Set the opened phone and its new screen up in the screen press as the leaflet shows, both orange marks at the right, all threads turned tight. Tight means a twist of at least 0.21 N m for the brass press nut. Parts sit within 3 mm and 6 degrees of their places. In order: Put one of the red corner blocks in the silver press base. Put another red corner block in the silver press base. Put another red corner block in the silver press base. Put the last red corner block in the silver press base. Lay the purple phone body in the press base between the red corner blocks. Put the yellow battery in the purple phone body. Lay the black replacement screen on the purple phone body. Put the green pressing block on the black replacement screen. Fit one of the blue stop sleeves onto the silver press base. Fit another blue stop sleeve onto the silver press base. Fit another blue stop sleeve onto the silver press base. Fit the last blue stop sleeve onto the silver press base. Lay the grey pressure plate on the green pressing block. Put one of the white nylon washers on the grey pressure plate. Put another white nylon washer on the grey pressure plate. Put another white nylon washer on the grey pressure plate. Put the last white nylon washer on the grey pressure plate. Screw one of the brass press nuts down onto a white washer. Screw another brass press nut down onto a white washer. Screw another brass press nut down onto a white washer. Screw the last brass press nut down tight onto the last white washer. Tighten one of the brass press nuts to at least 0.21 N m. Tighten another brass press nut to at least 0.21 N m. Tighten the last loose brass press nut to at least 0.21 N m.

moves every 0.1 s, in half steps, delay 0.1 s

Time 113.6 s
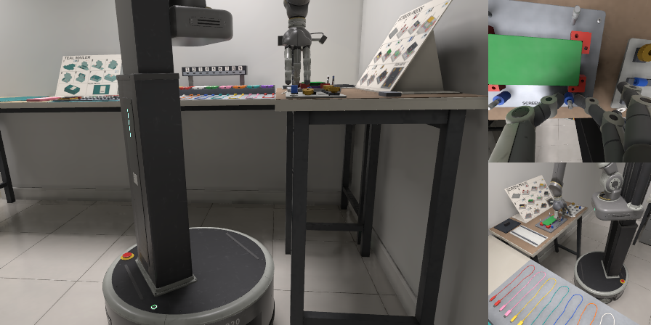C515 R542507549499600491492491401016t500478676i530594677m500517678r470594676e502348553

R497434484500498500500t500496500i500519490r500519490
R494426466500496500500i500523486
R488444429502492500500i500518487r500516489
R484470397502488500500i500511491r500513490
R483488379502486500500i500507494r500511492
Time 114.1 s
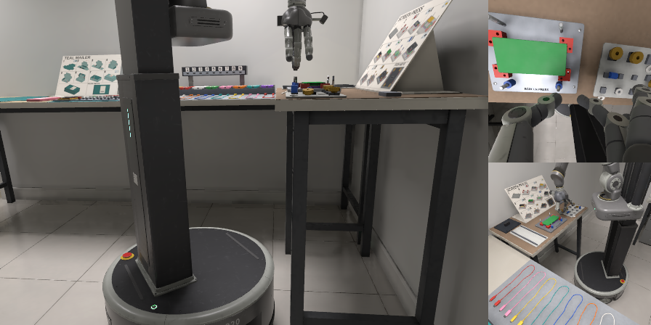C515 R541491541500600492495492400027t500474676i530617664m500524678r470613666e489338542

R481496377502484500500i500505496
R479500375502484502500r500503498
R481502375500484500500
R481502377500486500500
R480504383500486500500
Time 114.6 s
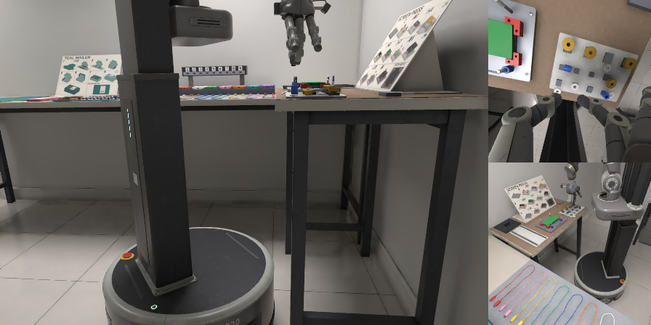C515 R536489506501600495510495401028t500473676i530625657m500524678r470624657e487336527

R484518397500488500500
R487536415500490502500
R493546450
R497544482498498500500
R500528498
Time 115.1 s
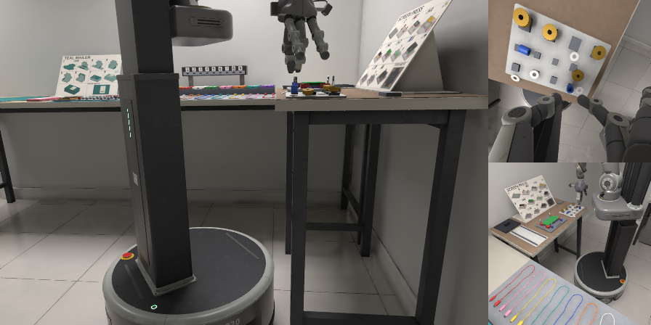C515 R532496481500600497520497402028t500473676i530625657m500524678r470624657e497340515

hold
R500500502
hold
hold
hold
